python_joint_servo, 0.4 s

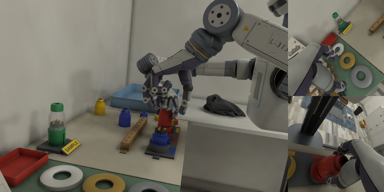R joints 83 22 -82 86 121 -94 -89, 450 -25 894, 0 1 -100, -91 42 1, 55, tips 15 11 124, 23 82 126, 6 82 126, -10 40 66, -22 39 59. L joints 108 95 -82 124 94 -76 15, 417 387 1032, 0 0 -100, -96 26 0, 60, tips 15 -10 124, 24 -84 125, 6 -84 125, -10 -40 66, -22 -39 59. Torso joints 603. Camera 374 938 1171, 17 -96 -21, -98 -20 9
right.servo_j([1.449, 0.383, -1.440, 1.499, 2.108, -1.645, -1.558])
right.gripper.move(0.055)
right.move_thumb(0.015, 0.011, 0.124)
right.move_index(0.023, 0.082, 0.126)
right.move_middle(0.006, 0.082, 0.126)
right.move_ring(-0.010, 0.040, 0.066)
right.move_little(-0.022, 0.039, 0.059)
left.servo_j([1.878, 1.664, -1.425, 2.165, 1.639, -1.330, 0.267])
left.gripper.move(0.060)
left.move_thumb(0.015, -0.010, 0.124)
left.move_index(0.024, -0.084, 0.125)
left.move_middle(0.006, -0.084, 0.125)
left.move_ring(-0.010, -0.040, 0.066)
left.move_little(-0.022, -0.039, 0.059)
torso.move(0.603)

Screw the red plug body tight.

right.servo_j([1.475, 0.331, -1.471, 1.455, 2.118, -1.735, -1.696])
right.gripper.move(0.036)
right.move_thumb(0.017, 0.044, 0.117)
right.move_index(0.023, 0.066, 0.124)
right.move_middle(0.006, 0.065, 0.122)
right.move_ring(-0.010, 0.040, 0.063)
right.move_little(-0.021, 0.040, 0.057)
left.servo_j([1.881, 1.663, -1.422, 2.164, 1.643, -1.335, 0.267])
left.move_thumb(0.015, -0.009, 0.124)
left.move_little(-0.021, -0.039, 0.059)
torso.move(0.601)
